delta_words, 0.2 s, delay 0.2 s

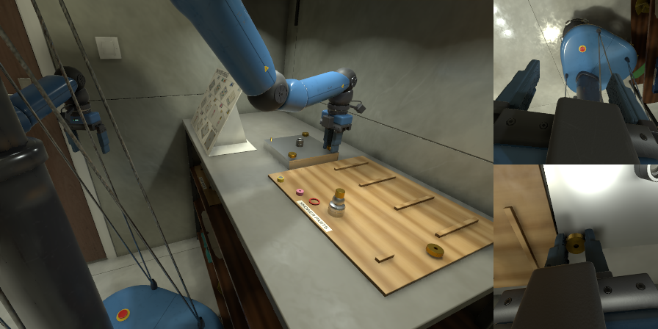R 301 328 781, 0 100 0, -44 0 90, 26. L -527 331 752, 0 100 0, 100 0 -9, 94. Base. Camera 377, 1 46 89, 100 -1 0

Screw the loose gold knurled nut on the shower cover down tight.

R right 0 cw 23 close 26 L right 0 B500500500
